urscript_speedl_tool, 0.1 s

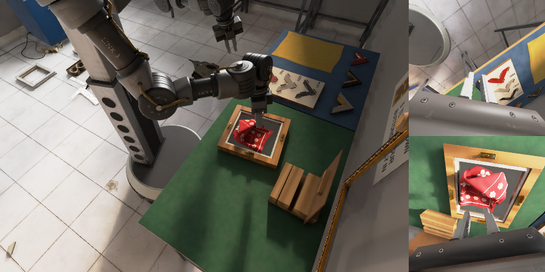R 160 636 517, 14 97 -20, 7 19 98, 30. L 90 590 881, 23 97 5, 95 -24 20, 16. Base. Camera 741, -4 81 58, 100 5 0

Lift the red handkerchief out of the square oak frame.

speedl(in_tool([-0.056, 0.043, 0.078, -0.30, 0.27, 0.51]), a=5) # right
rq_move(186) # right
speedl(in_tool([0.000, 0.000, 0.000, 0.00, 0.00, 0.00]), a=5) # left
rq_move(216) # left
set_base([0.000, 0.000, 0.00])
